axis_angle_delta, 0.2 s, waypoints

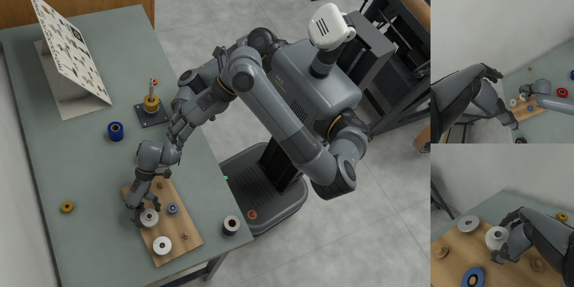R 680 33 825, -11 52 -85, 99 12 -5, 40, tips 17 7 124, 27 85 125, 6 44 74, -13 40 66. L 534 13 1235, 0 0 -100, -100 0 0, 96, tips 17 13 122, 29 -106 123, 6 -107 125, -18 -107 121. Base. Camera 870 414 2058, -38 -35 -86, -82 55 14

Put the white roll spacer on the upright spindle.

right position: 0.0 0.0 -0.1; rotation: -0.93 0.23 -0.28 0.5; gripper: 3.1; thumb: 0.0 0.5 0.0; index: 0.0 -0.4 0.0; middle: 0.0 0.0 0.0; ring: 0.0 0.0 0.1
left position: 0.0 0.0 0.0
base: 0.0 0.0 0.0
